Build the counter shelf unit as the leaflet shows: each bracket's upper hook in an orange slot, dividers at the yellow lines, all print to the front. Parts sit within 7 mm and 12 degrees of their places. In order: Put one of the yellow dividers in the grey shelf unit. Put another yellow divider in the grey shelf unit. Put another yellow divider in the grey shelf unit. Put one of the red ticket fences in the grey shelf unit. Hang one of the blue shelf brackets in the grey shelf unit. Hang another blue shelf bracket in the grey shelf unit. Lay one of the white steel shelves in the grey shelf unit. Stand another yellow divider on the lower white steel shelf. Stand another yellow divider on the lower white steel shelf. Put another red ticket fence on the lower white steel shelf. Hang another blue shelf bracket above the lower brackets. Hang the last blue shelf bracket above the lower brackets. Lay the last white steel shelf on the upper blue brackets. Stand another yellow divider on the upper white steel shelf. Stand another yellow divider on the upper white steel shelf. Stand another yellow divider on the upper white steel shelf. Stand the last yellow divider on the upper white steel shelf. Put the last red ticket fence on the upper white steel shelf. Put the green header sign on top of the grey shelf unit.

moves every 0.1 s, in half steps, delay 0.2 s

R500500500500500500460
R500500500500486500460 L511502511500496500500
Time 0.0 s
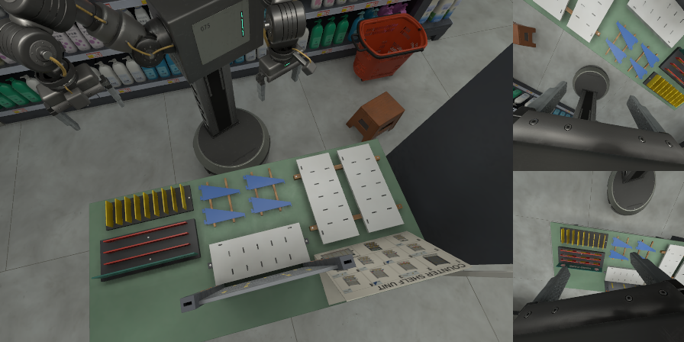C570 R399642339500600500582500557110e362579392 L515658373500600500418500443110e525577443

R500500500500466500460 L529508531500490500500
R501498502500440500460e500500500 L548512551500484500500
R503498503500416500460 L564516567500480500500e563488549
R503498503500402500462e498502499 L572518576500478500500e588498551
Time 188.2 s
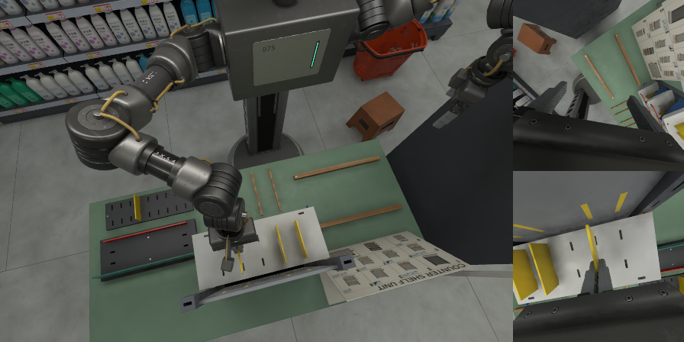C570 R486688260506596473403500477003e429605304 L629655351500600500448500415110e656580407

R504540498494498499500
R504540496494498499500
R502534498
R500526498
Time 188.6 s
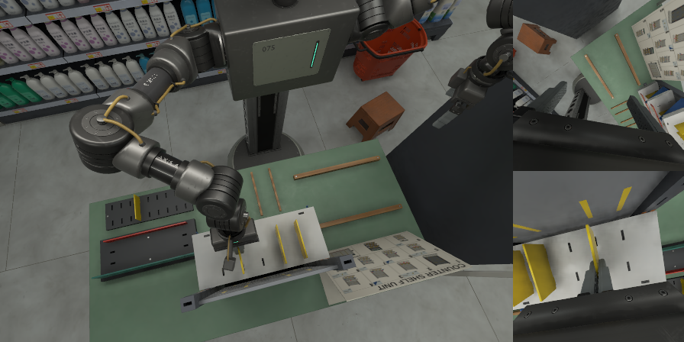C570 R487694259507595470403500477003e429610303 L629655351500600500448500415110e656580407

R498522502
hold
hold
R498506500
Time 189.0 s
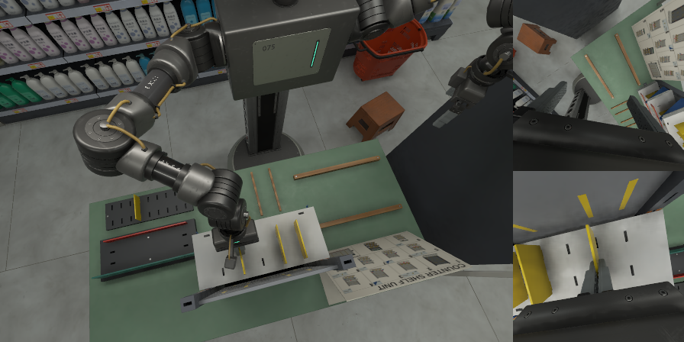C570 R487696259507594468403499477003e429611302 L629655352500600500448500415110e656580407

R498490500502500500500
R498480500
R498476502
R500490504
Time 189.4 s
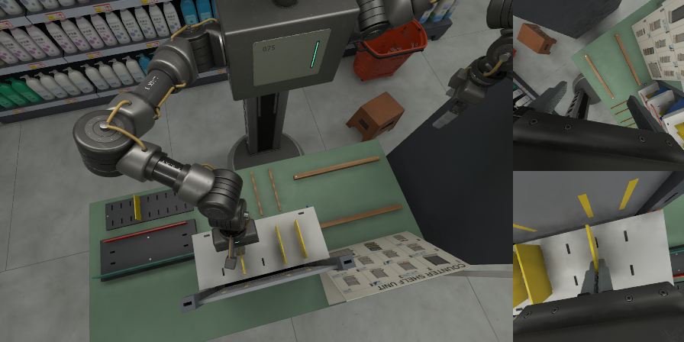C570 R487695259507595468403500477003e428610303 L629655351500600500448500415110e656580407

R500502502
R500506498
R500504498
hold
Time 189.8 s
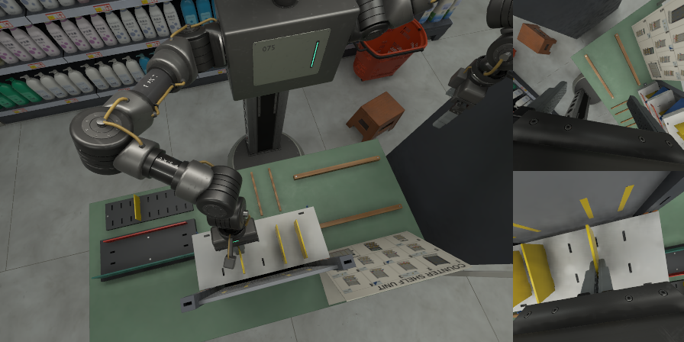C570 R487693259507595468403500477003e428610303 L629655351500600500448500415110e656580407

hold
hold
hold
hold
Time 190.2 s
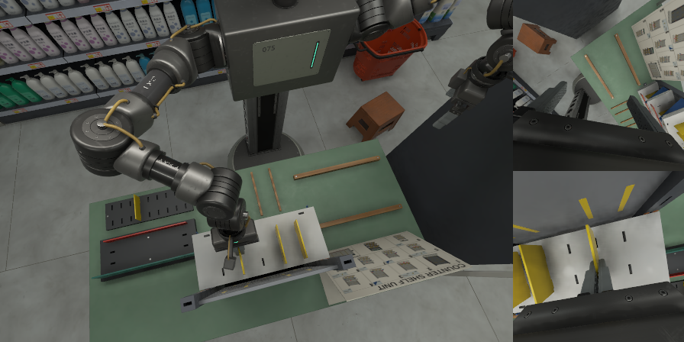C570 R487694259507595468403500477003e428610303 L629655351500600500448500415110e656580407

R500500500
hold
hold
R498510500
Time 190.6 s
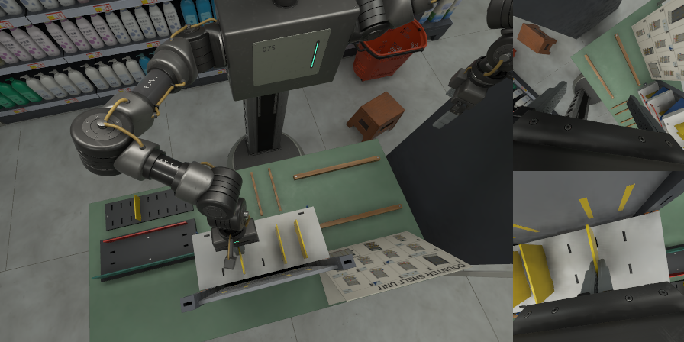C570 R487694259507595469403500477003e428610303 L629655351500600500448500415110e656580407

R498520500
R498524500
R498520500
R500512500
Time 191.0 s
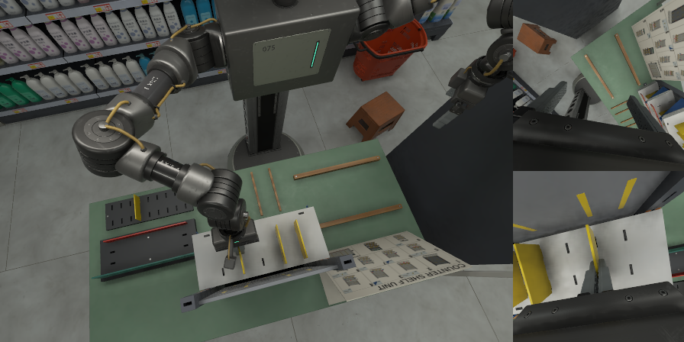C570 R487697259507595468403500477003e428612302 L629655351500600500448500415110e656580407

hold
hold
hold
R500504500502502500523
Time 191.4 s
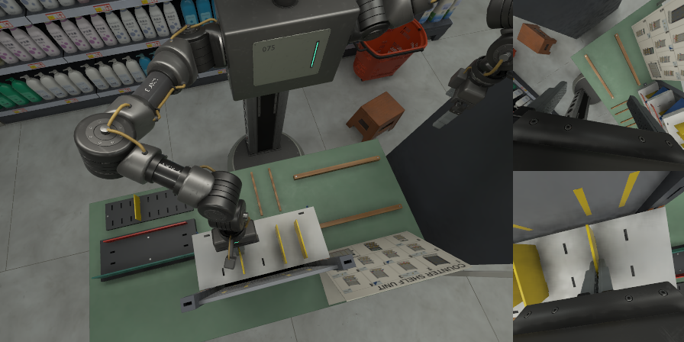C570 R487698259507594468403500477003e428612302 L629655351500600500448500415110e656580407

hold
hold
hold
R498494500
R498468502e499476508
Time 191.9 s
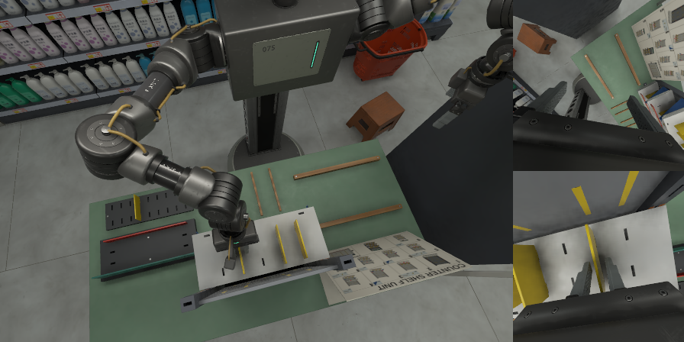C570 R487699259507595469403500478026e429613302 L629655351500600500448500415110e656580407

R498442502e498458514
R492420505
R479416510
R450432525
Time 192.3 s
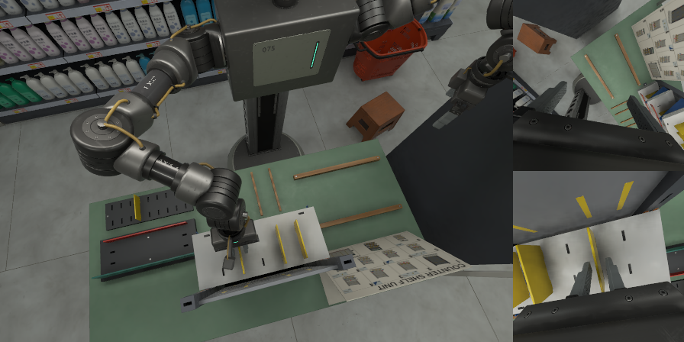C570 R486691259507595469403500478026e427606305 L629655351500600500448500415110e656580407

R420458539
R400486547
R393506550
R396522547e403524555
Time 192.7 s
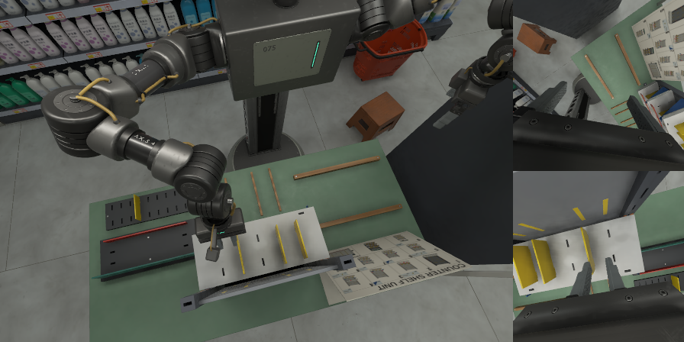C570 R474678265507595468403500478026e412602313 L630655351500600500448500415110e656580407

R400532547
R406542544
R406552544
R408562542502500500500
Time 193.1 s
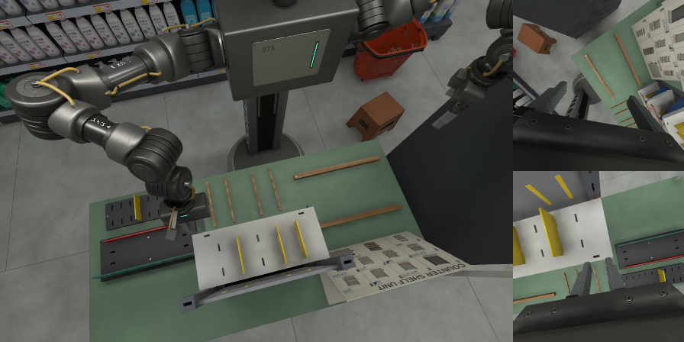C570 R453683275507595468403500478026e392609325 L629655351500600500448500415110e656580407

R410568540
R413570537502498502500
R419572537
R421574535
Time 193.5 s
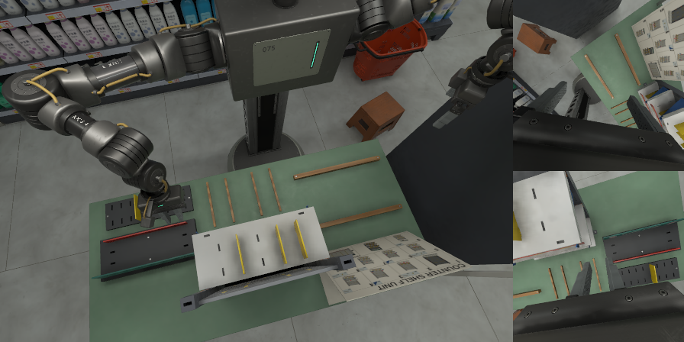C570 R433696284508595469403500477026e377623339 L629655351500600500448500415110e656580407

R421578535502502500500
R421578535
R419578535
R419576535500500502500
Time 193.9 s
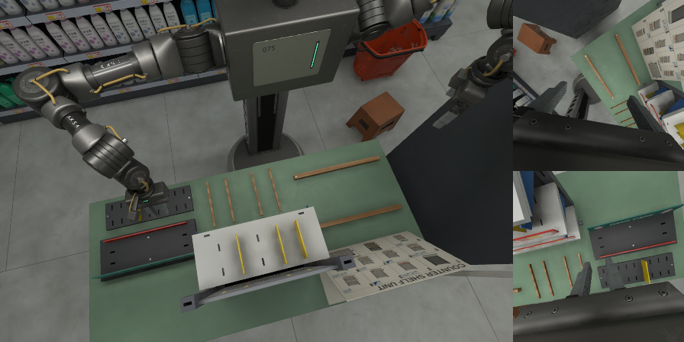C570 R417712291507595471403500477026e368636354 L629655351500600500448500415110e656580407

R419574537
R419574535502500500500
R419574535e487508550
R419574535e492500539
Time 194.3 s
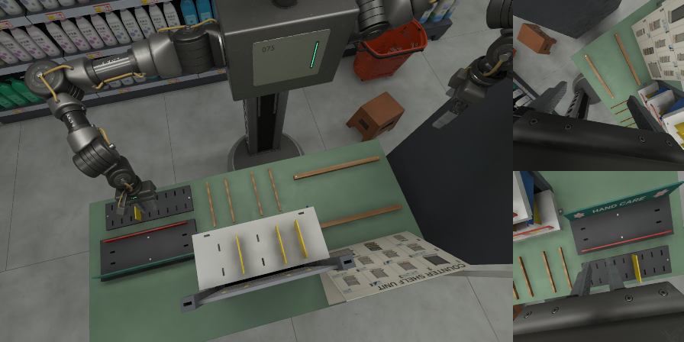C570 R400729298507596472403500477026e363643368 L629655351500600500448500415110e656580407

R417576537500500502500e495496525
R421576535e497494510
R423580534e499490488
R435580529500500500500e505498467
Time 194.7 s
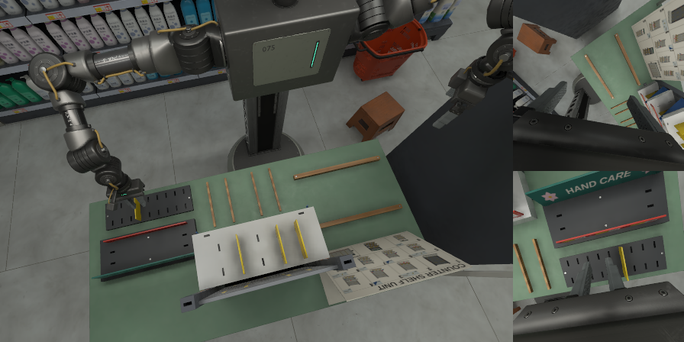C570 R383745306507596473403500477026e362642373 L629655351500600500448500415110e656580407

R444582524e509510455
R463570516500500500500
R481550510
R492526505
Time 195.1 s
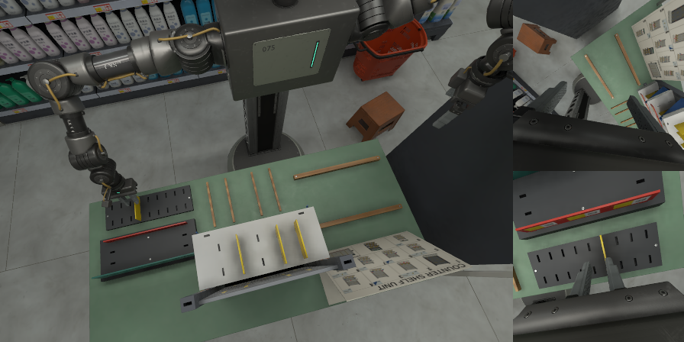C570 R369762312507596473403500477026e364643365 L629655351500600500448500415110e656580407

R498508502
hold
hold
R502526498
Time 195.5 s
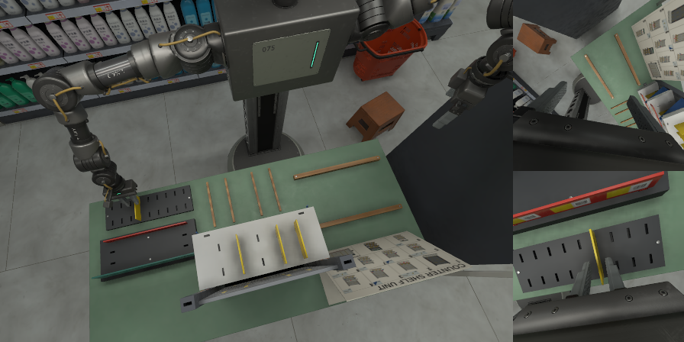C570 R368766313507596473403500477026e365645363 L629655351500600500448500415110e656580407

R504550498e516534464
R504558498e516542466
R502548500e515536472
R502528498
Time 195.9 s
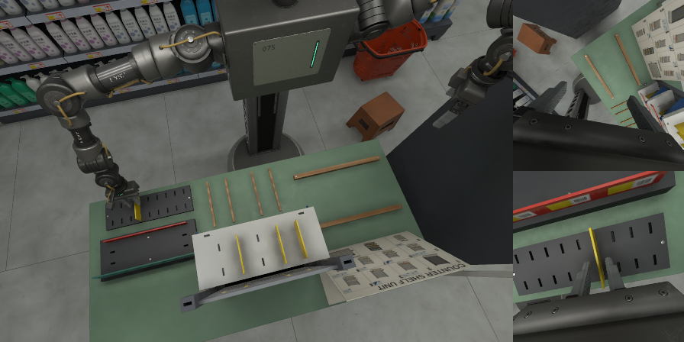C570 R368773312507596473403500477026e367650357 L629655351500600500448500415110e656580407

hold
hold
R502498500500500502474
hold
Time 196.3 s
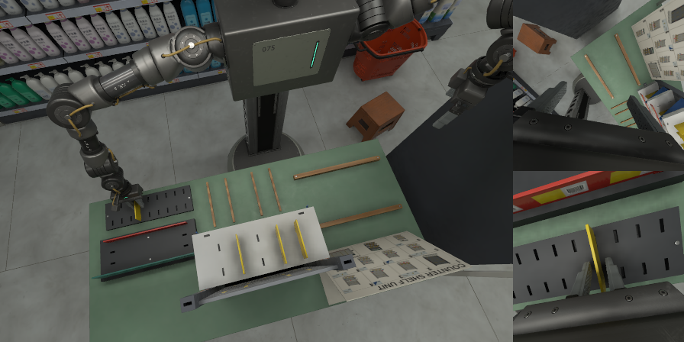C570 R368778312507596473403500477026e369653355 L629655351500600500448500415110e656580407

hold
hold
hold
hold
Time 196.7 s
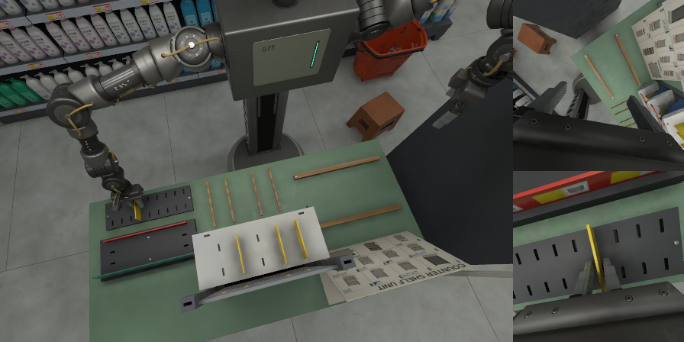C570 R368778312506596473403499477005e369653355 L629655351500600500448500415110e656580407

hold
hold
R502470500
R508440495500500498500
R525416485
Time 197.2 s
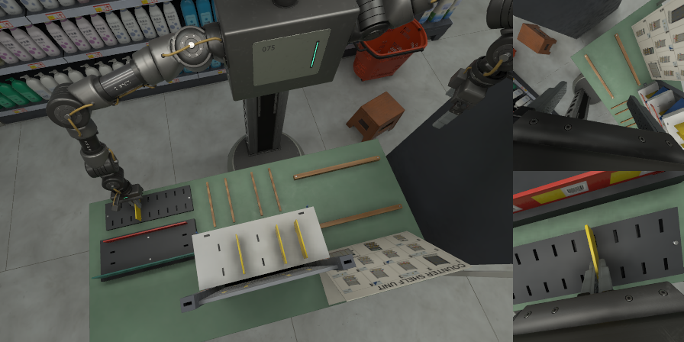C570 R368778312505596473403499477003e368651356 L629655351500600500448500415110e656580407

R542408475
R555408466
R564414457502498498500
R571420452
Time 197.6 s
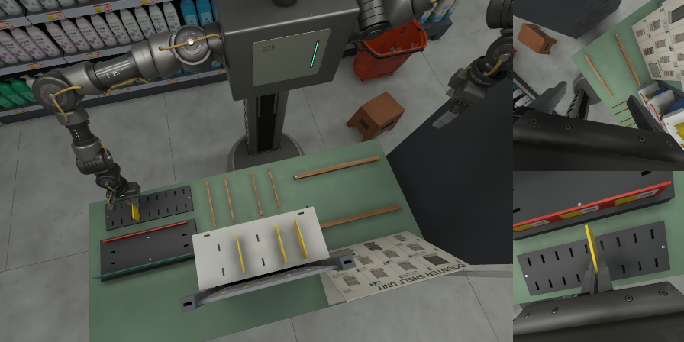C570 R374760308506596473403500477003e364642365 L629655351500600500448500415110e656580407

R573426452502500498500
R577426452500500498500
R580426453500500498500
R580428453500500498500
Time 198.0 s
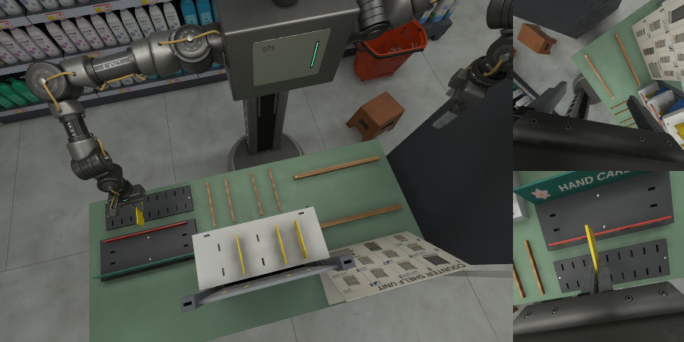C570 R389744299508596473403501476003e364641363 L629655351500600500448500415110e656580407

R578428454500500498500
R580428455
R580426457502498498500
R578424459502498496500
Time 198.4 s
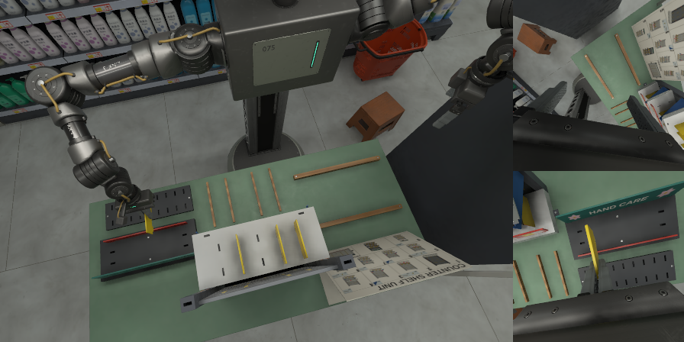C570 R405728289509596473403502476003e368641354 L629655351500600500448500415110e656580407

R578422461e529484437
R577420464500500498500e535476434
R575418466e537472436
R575418468500500498500e542458439
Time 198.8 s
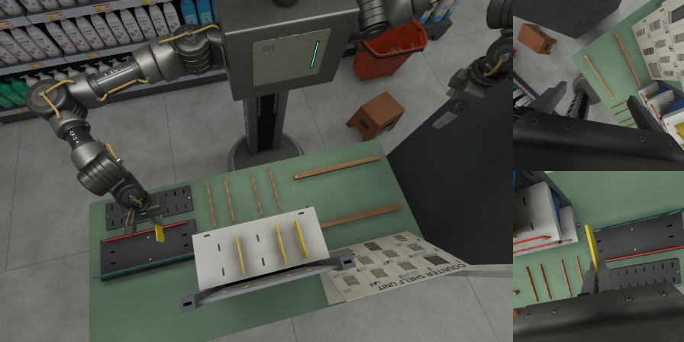C570 R422712281511596473403505475003e374638341 L629655351500600500448500415110e657580407

R575418470e546442441
R575416470e552424444
R579418469498498500500e557416450
R581426467e567412453
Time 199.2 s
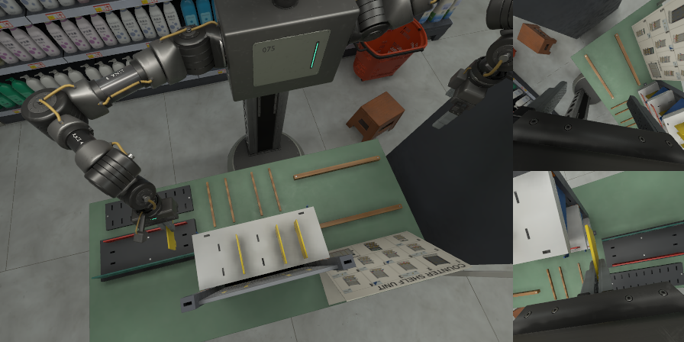C570 R438695274512595473403506476003e384626329 L629655351500600500448500415110e656580407

R585434463500500502500e578412454
R588450454500502504500e593414452
R593472448500502504500e605426451
R583508451501502506500e602456453
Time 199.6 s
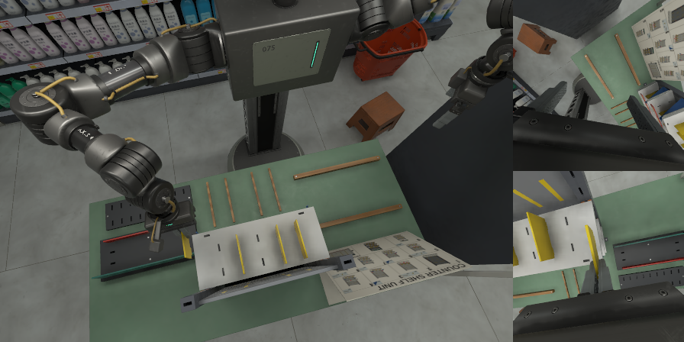C570 R455680267511595472403504475003e400608318 L629655351500600500448500415110e656580407

R566536457501502506500e588490454
R537550472
R513548489
R500530500
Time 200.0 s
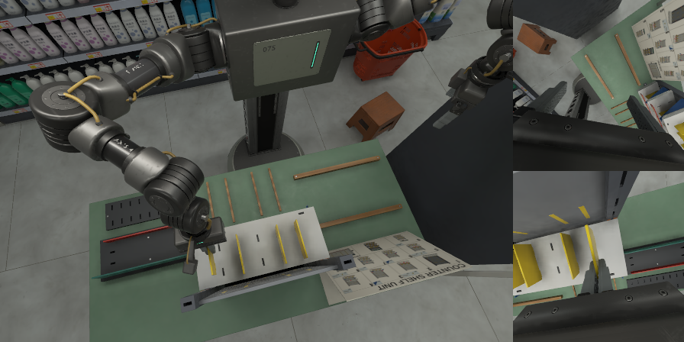C570 R471683257507596473403500477003e418603309 L630655351500600500448500415110e656580407

R496510502
R500500502500500500500
R502500502
hold
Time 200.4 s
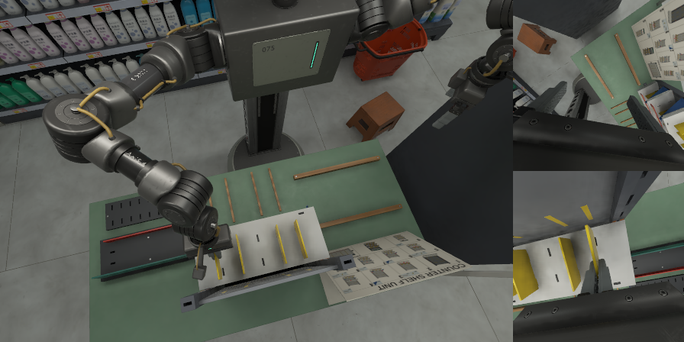C570 R471688256507596473403501477003e418606308 L629655351500600500448500415110e656580407

hold
hold
R498502500
hold
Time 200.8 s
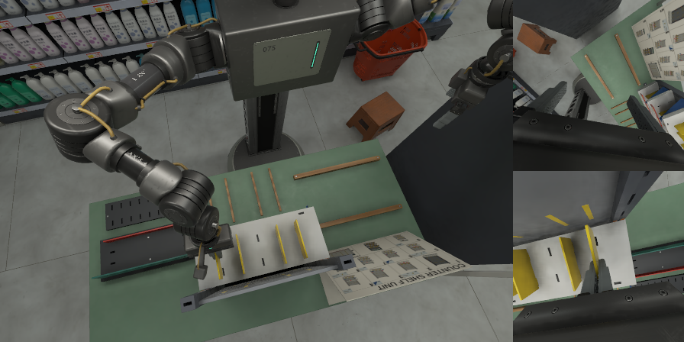C570 R472688256507596473403500477003e418606308 L629655351500600500448500415110e656580407

R500500500
hold
hold
R500518500
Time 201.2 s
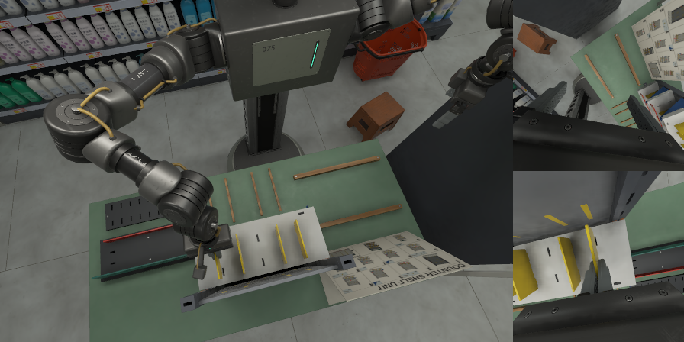C570 R471688256507596473403500477003e418606308 L629655351500600500448500415110e656580407

R502536498500500502500
R502544498
R502538498
R502530498
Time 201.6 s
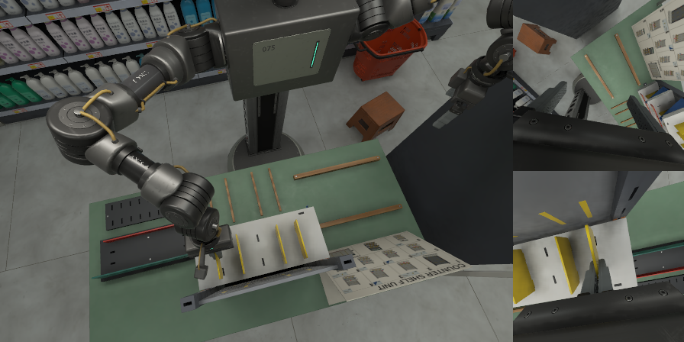C570 R472693256506596473403500477003e419609307 L629655351500600500448500415110e656580407

R500522500
hold
hold
R500502500
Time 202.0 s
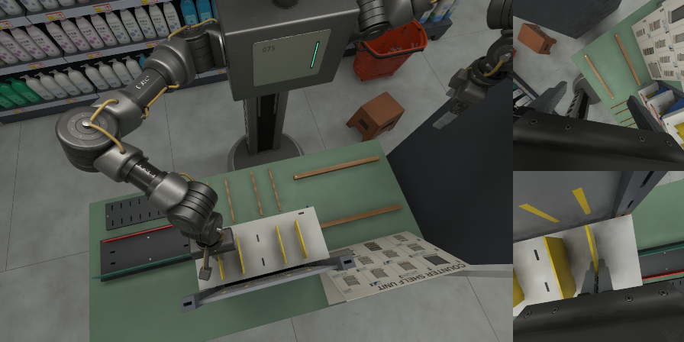C570 R472699256506596473403500477003e419612306 L629655351500600500448500415110e656580407

hold
R500502500500500500523
hold
hold
hold
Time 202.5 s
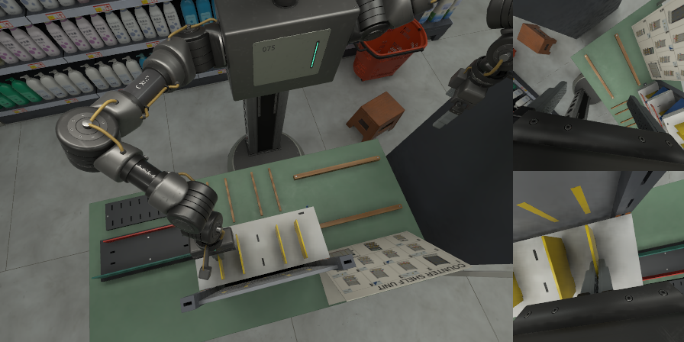C570 R472699256506596473403500477003e419612306 L629655351500600500448500415110e656580407

hold
hold
R500494500
R500472500
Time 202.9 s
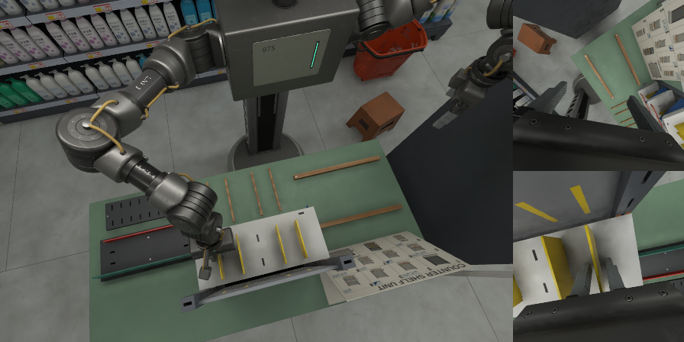C570 R472699256506596473403500477026e419612306 L629655351500600500448500415110e656580407

R498446500
R494422503500502500500e496452519
R485412506502506500500e491446525
R457428515502516498500
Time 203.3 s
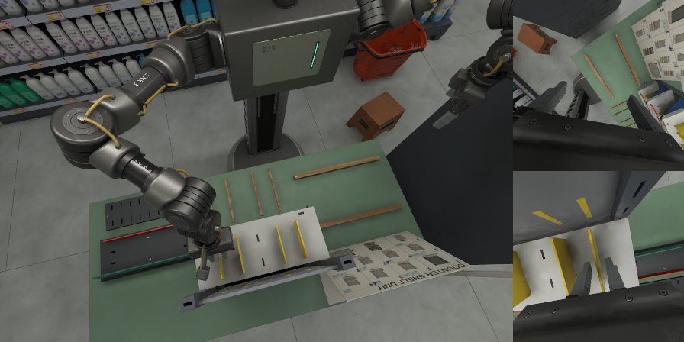C570 R471689256506596473403500477026e419607308 L629655351500600500448500415110e656580407

R428454520504526498500
R404486524506532495500
R396512525508534495500
R395532529508536495500
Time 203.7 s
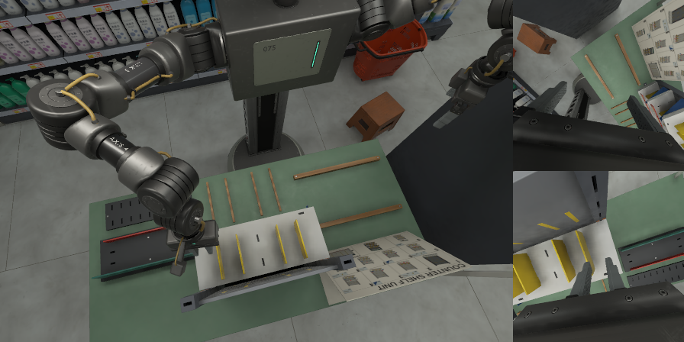C570 R459678259504596474400502493026e409602315 L630655351500600500448500415110e656580407

R402542526506538495500
R406550526506538497500e443536532
R412558525508536497500e451532531
R418564523508536497500e457538527
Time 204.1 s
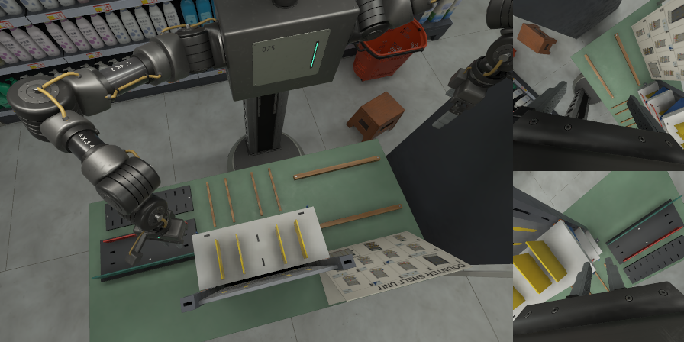C570 R437687265501598478402506521026e395610322 L629655351500600500448500415110e656580407

R420570523506536497500e460546524
R422576520506536497500e464544524
R426580520508536497500
R430580520508536497500
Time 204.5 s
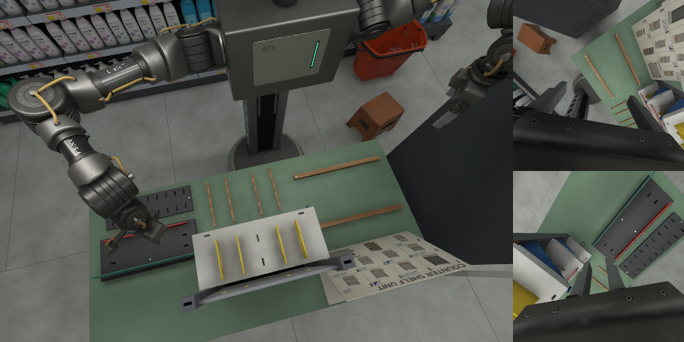C570 R420702270498599483411506546026e386618328 L629655351500600500448500415110e656580407

R432582519506538497500
R434580519506536497500
R432584519506538497500e480552516
R432582519506536495500e485554514
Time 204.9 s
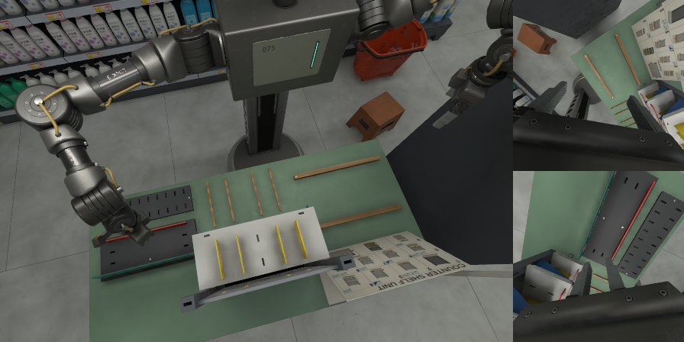C570 R406719274497599489427505568026e382627331 L629655351500600500448500415110e656580407

R432582519506536495500e485550514
R432582519506536495500e493542507
R434582519504536498500
R437584517504536498500
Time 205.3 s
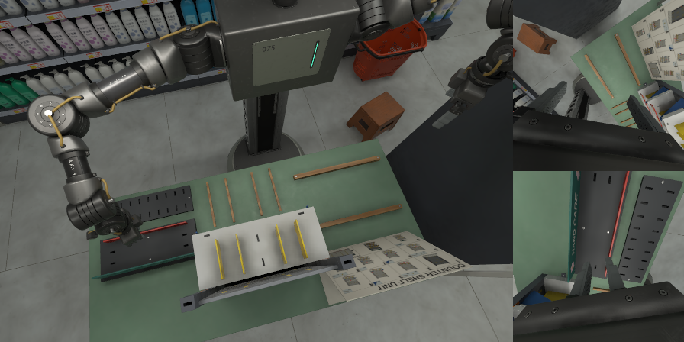C570 R391737278498600495448503585026e379638333 L629655351500600500448500415110e656580407

R439588517506534497500
R447586514504528498500
R457582513504522498500
R473566509502516498500
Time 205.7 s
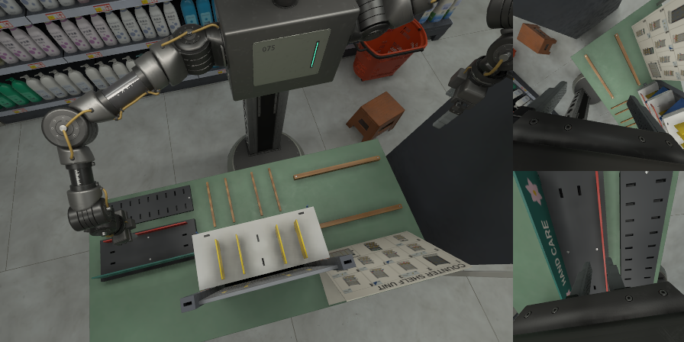C570 R379755281499600499470501595026e382647331 L629655351500600500448500415110e656580407

R486546503
R496522500
R500506500
hold
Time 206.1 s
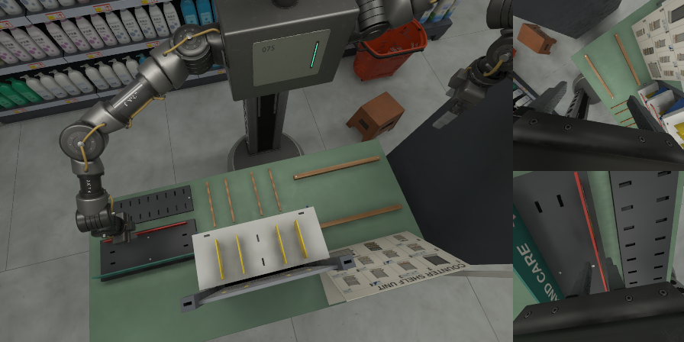C570 R374765282500600500477500597026e385654328 L629655351500600500448500415110e656580407

R500500502500502500500
hold
hold
R500524500
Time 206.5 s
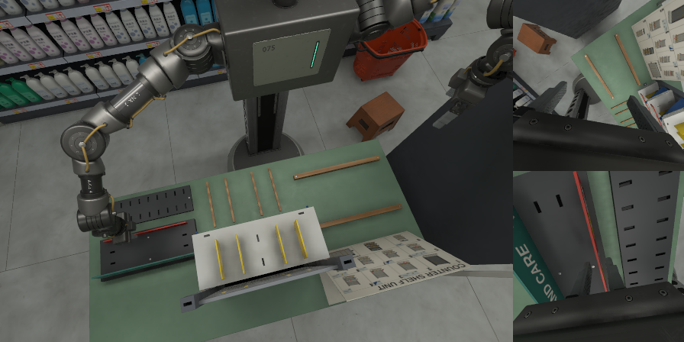C570 R375766282500600500477500597026e385654329 L629655351500600500448500415110e656580407

R502548498
R504558498
R502548498
R500528500
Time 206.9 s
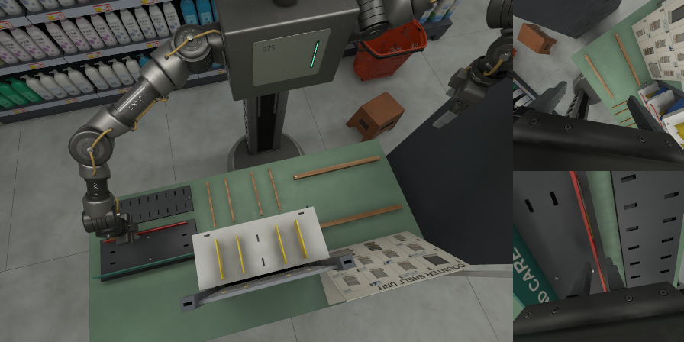C570 R375773282500600500477500597026e389661326 L629655351500600500448500415110e656580407

hold
hold
R502498502498500502474
hold
